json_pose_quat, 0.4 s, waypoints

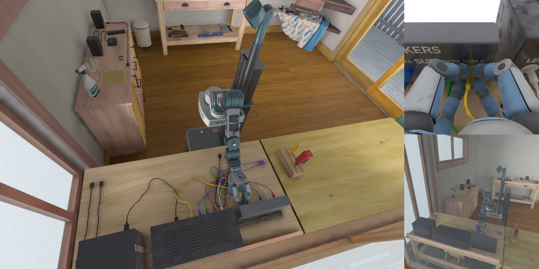R 111 768 87, 0 87 -49, 71 -34 -62, 10, tips 0 -17 158, 16 0 158, 0 13 156, -22 0 159. Base. Camera 440 967 1083, -18 -54 -82, -97 22 7
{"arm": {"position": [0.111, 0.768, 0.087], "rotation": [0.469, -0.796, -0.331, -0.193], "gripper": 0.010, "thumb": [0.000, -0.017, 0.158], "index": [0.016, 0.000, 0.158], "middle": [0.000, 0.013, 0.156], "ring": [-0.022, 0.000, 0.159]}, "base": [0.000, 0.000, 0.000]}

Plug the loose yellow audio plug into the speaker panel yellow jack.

{"arm": {"position": [0.111, 0.773, 0.086], "rotation": [0.473, -0.794, -0.330, -0.195], "gripper": 0.000, "index": [0.017, 0.000, 0.158], "middle": [0.000, 0.004, 0.151], "ring": [0.009, 0.000, 0.143]}}
